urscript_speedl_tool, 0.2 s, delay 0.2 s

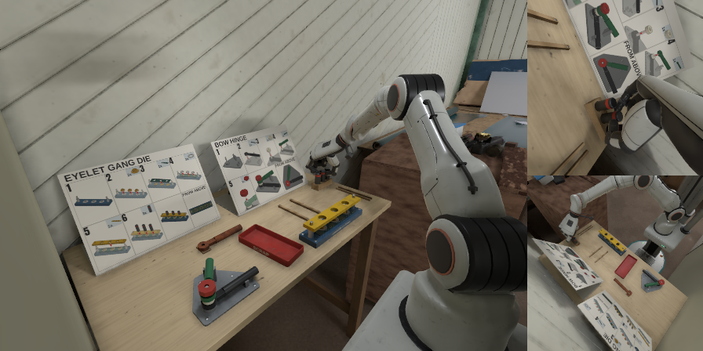R 262 490 1139, 13 93 33, -92 -1 38, 8, tips 25 46 154, 25 88 156, 9 62 91, -14 59 81, -31 59 73. Base. Camera 546, -1 39 92, 100 2 0

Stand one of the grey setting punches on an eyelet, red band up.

speedl(in_tool([-0.023, 0.001, -0.058, 0.00, 0.00, 0.00]), a=5)
rq_move(255)
set_thumb([0.000, 0.000, 0.000])
set_index([0.000, -0.003, -0.003])
set_middle([0.000, 0.000, 0.000])
set_ring([0.002, 0.007, -0.004])
set_little([0.000, 0.000, 0.000])
set_base([0.000, 0.000, 0.00])
